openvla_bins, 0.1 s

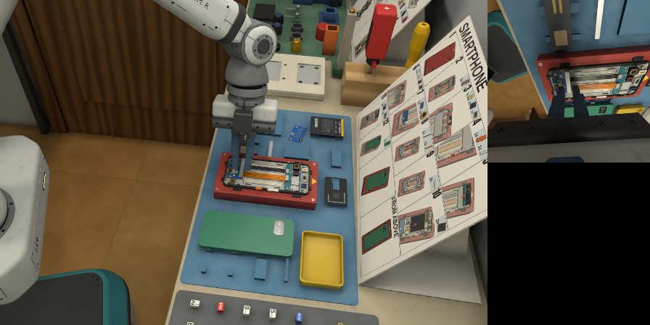R -3 -1 873, -6 89 46, 99 11 -7, 12. Base. Camera 681, 2 -69 -72

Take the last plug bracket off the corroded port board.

128 129 129 128 128 128 28 128 128 128
